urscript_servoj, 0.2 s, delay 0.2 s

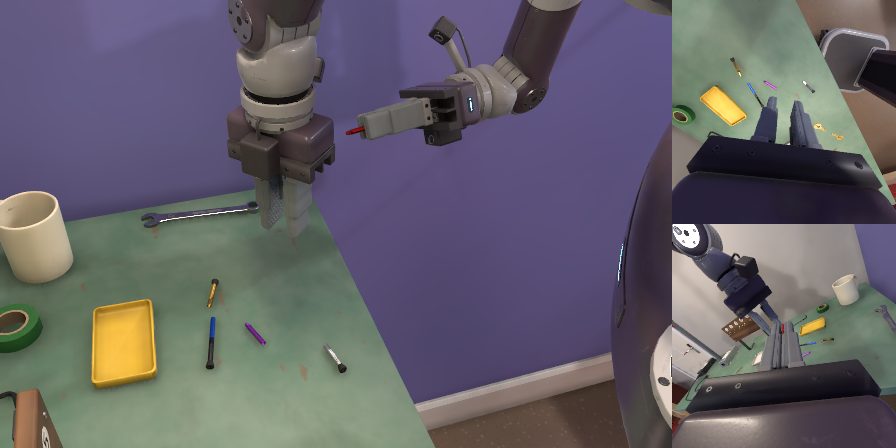R joints 31 35 84 47 -88 -90 -142, 447 -160 211, 54 84 0, 77 -49 -41, 5. L joints -25 45 18 82 0 35 113, 474 -4 172, 0 0 -100, -100 4 0, 22. Torso joints 822. Camera 166 476 614, 36 -70 -62, -89 -46 1
servoj([0.5367, 0.6110, 1.4714, 0.8247, -1.5418, -1.5658, -2.4850]) # right
rq_move(243) # right
servoj([-0.4345, 0.7906, 0.3084, 1.4302, 0.0012, 0.6087, 1.9675]) # left
rq_move(197) # left
set_torso([0.822])

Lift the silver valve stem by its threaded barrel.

servoj([0.5417, 0.6165, 1.4675, 0.8209, -1.5493, -1.5676, -2.4826]) # right
rq_move(255) # right
servoj([-0.4637, 0.8206, 0.4573, 1.5391, -0.0022, 0.3223, 2.6851]) # left
